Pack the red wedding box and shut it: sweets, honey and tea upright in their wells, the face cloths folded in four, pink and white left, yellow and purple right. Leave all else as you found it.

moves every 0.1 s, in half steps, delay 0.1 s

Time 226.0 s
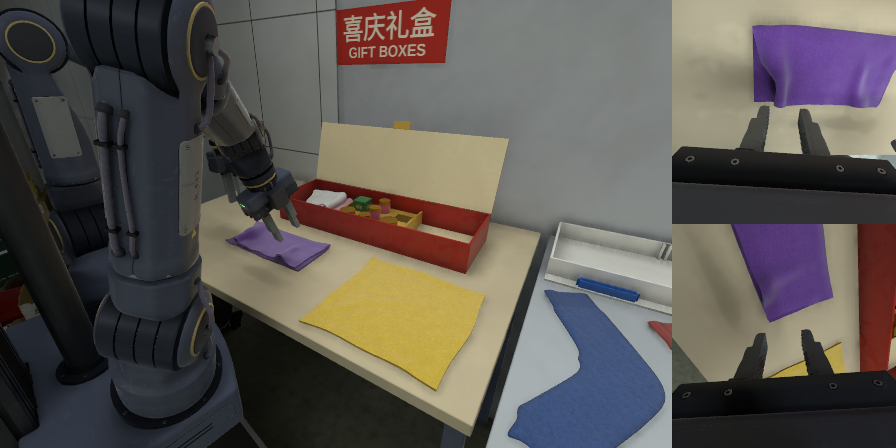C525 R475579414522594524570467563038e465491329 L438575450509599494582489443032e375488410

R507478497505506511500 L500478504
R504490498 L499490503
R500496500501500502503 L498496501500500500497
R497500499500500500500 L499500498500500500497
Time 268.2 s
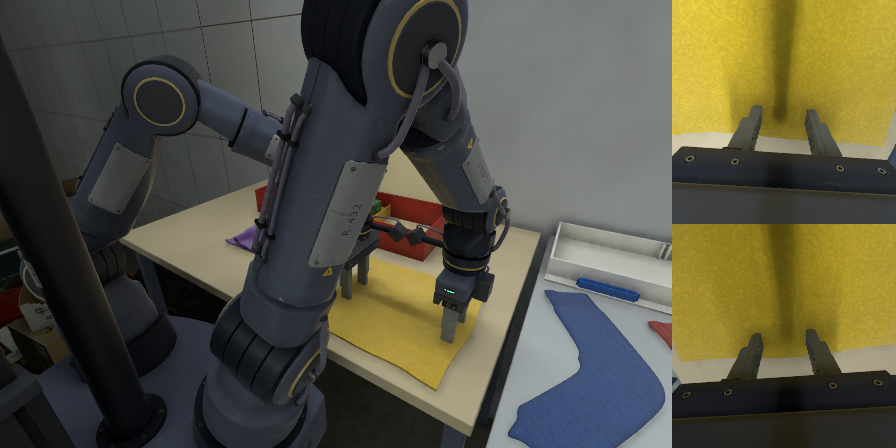C525 R551604364500600501559499581048e511493320 L509604393500600500441500419048e444507375

R496498502
hold
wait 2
R497500499 L497500499
R497502499 L497502499
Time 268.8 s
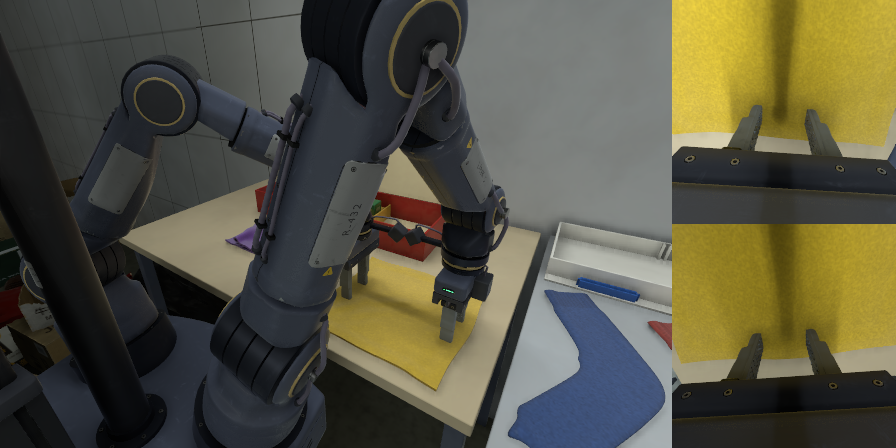C525 R550604364500600501559499581048e511493320 L509604393500600500441500419048e444507375

R497504499 L497502499
R499504498 L497502499
R499504498500500500492 L497504499500500500492
R497504499
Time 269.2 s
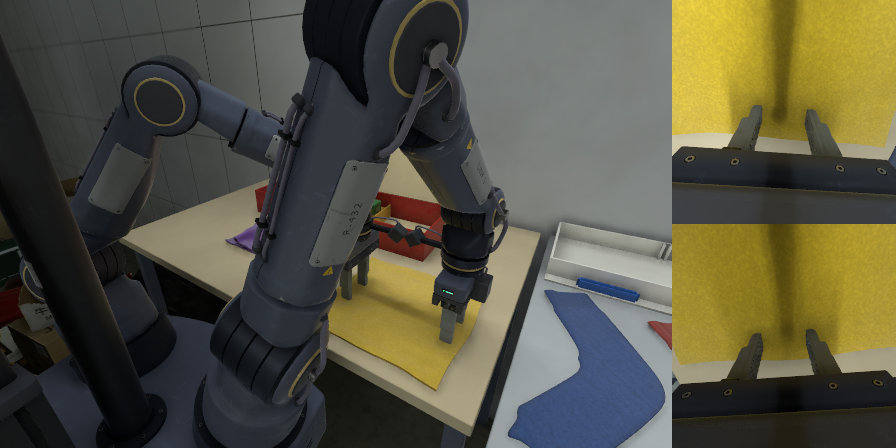C525 R550605364500600501559499581048e511493321 L509605393500600500441500419048e444507375

hold
hold
L497504499
hold
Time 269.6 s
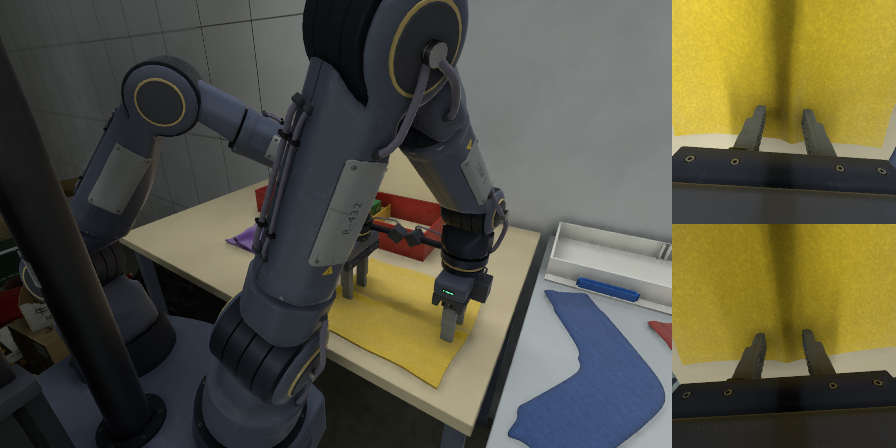C525 R550605364500600501559499581041e511493321 L509605393500600500441500419040e444507375

R499502498499500498492 L497504499500500500492
hold
R497502499500500500500 L498502501
hold
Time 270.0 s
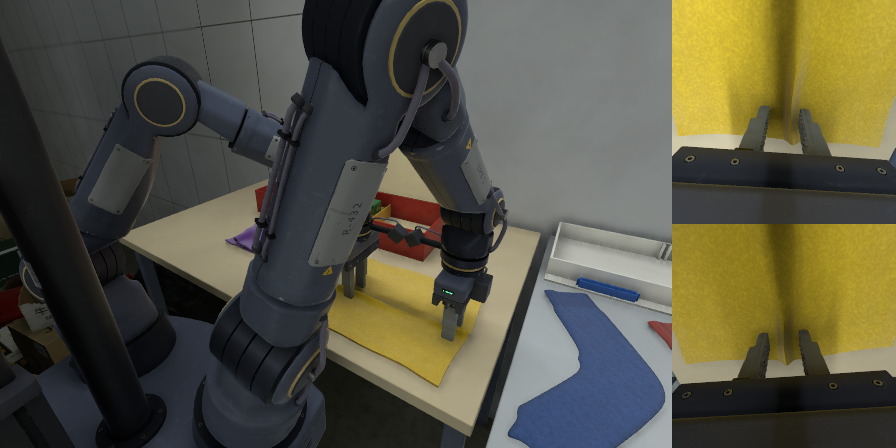C525 R550605364501600500559499581033e511493321 L509605393500600500441500419033e444507375

R497504499500500500493 L497504499500500500493
hold
R497502499
hold
R497502499500500500492 L497502499500500500492
